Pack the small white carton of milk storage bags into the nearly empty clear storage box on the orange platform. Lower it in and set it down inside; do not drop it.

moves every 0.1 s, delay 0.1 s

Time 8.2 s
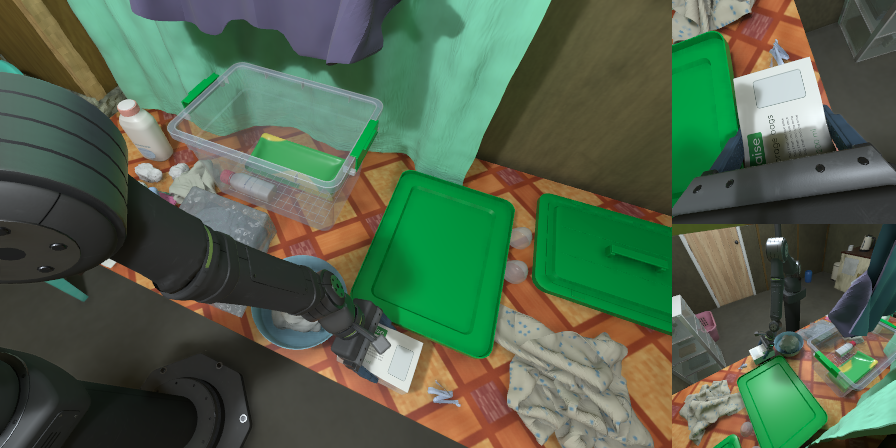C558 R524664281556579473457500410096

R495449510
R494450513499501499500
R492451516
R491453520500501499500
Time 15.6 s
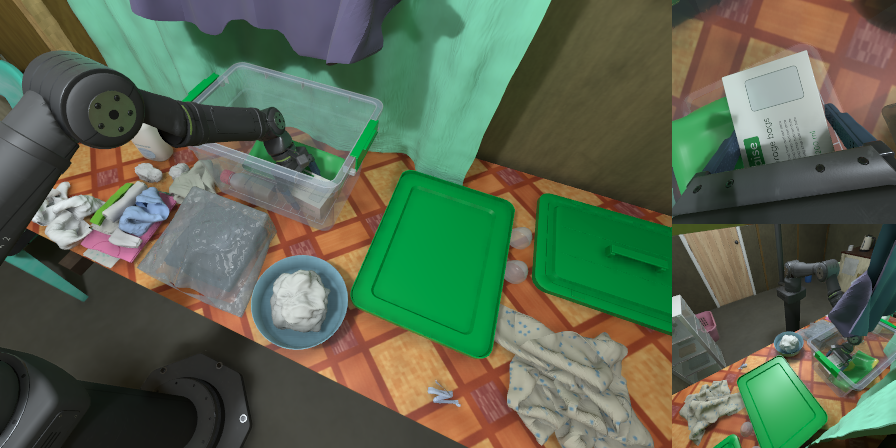C558 R479677392540589476447500415110

R500498501
R498491502
R496483502
R495476503
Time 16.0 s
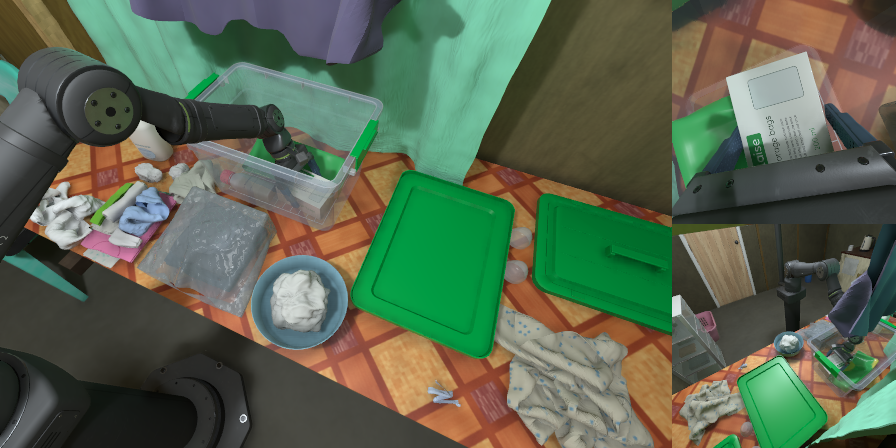C558 R478673392540588476447500415110

R494469503
R494459503499500500500
R495453502499500499500
R497448501498499497500
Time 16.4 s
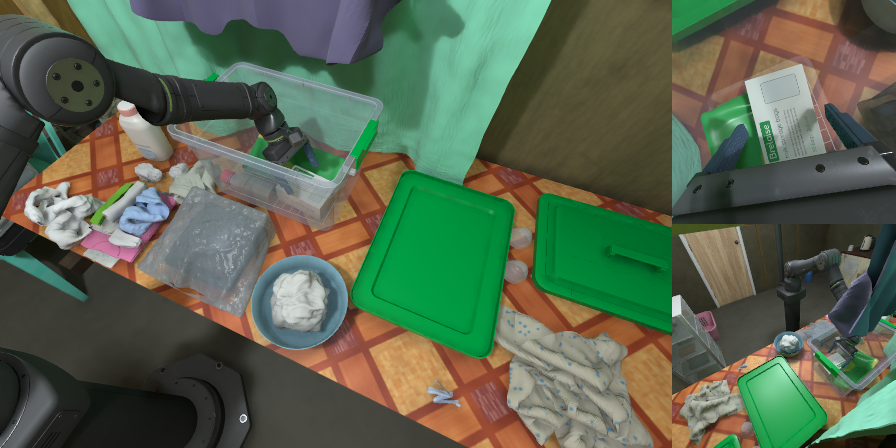C558 R476657394540588475447500415110

R498447498497498494500
R499448495496498493500
R500447492495498492500
R500449489494498491500
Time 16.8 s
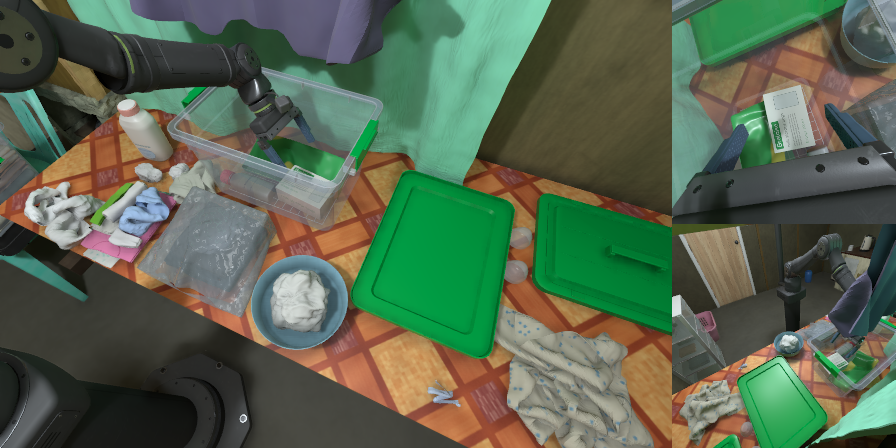C558 R475633392550582472450501413110

R497448486494498490500
R493453480495498491500
R490457473495498491500
R488463466495498492500
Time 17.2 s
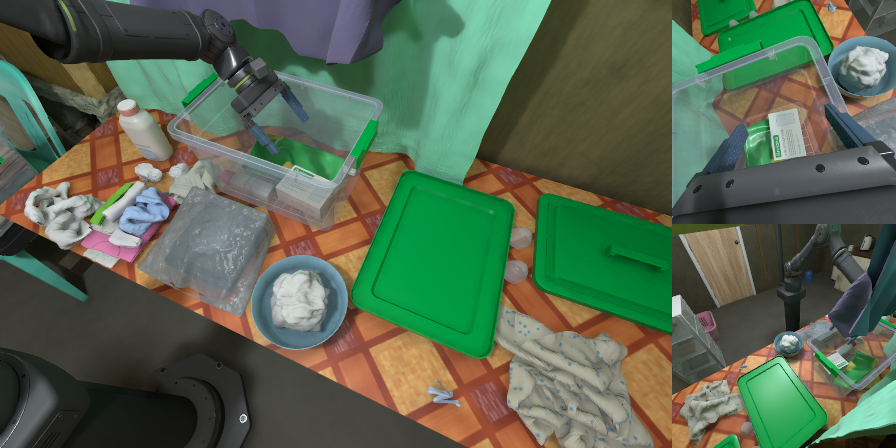C558 R472612383562572468453501412110

R485470463496498495500
R483476461498499497500
R483482463
R487488471
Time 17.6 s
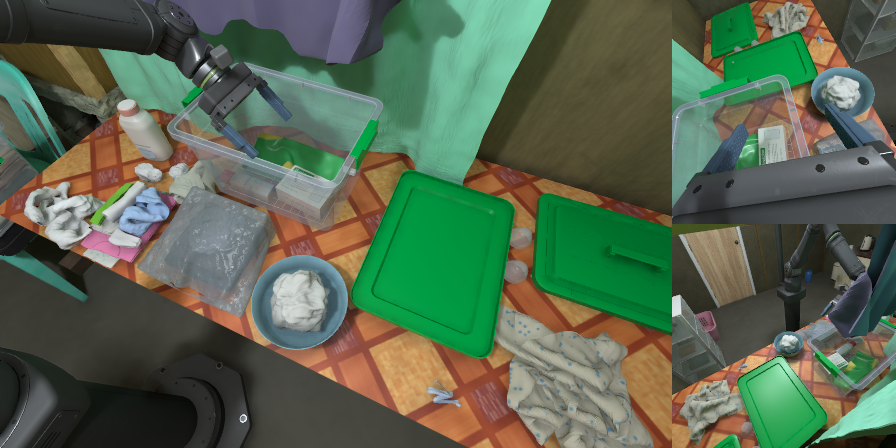C558 R465601366567567467455501410110

R491493480
R496497490
hold
hold
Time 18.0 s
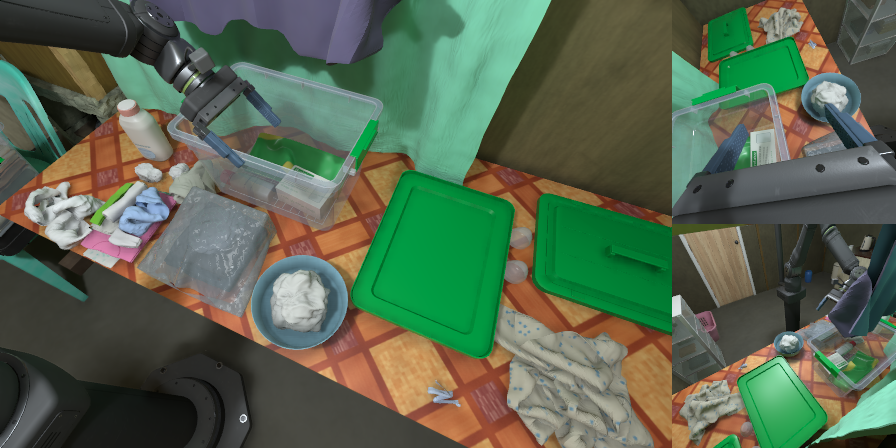C558 R463599361567567467455500411110

hold
hold
hold
hold
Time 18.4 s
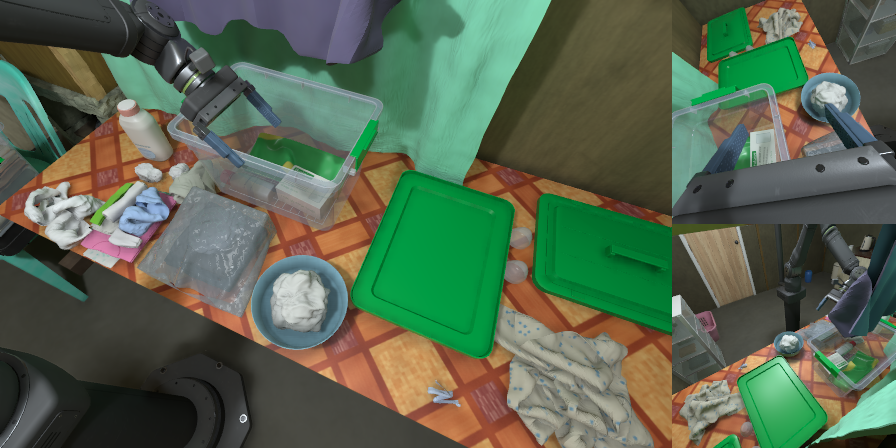C558 R463599361566567467455500411110

hold
hold
hold
hold
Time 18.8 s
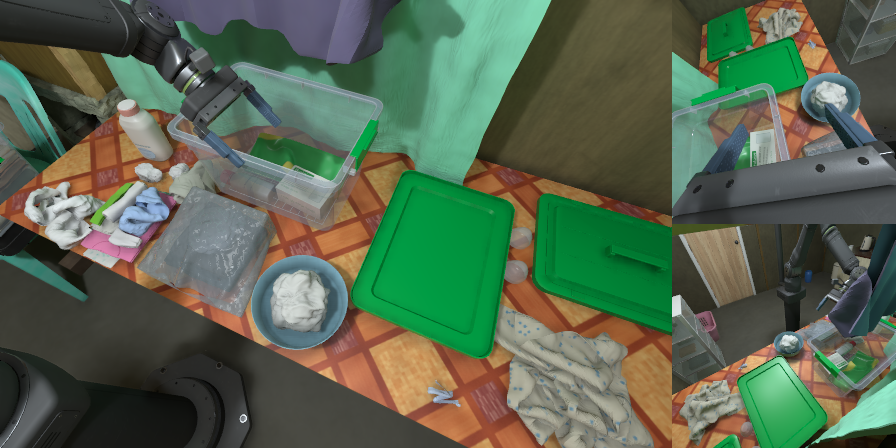C558 R463599361566567467455500411110

done
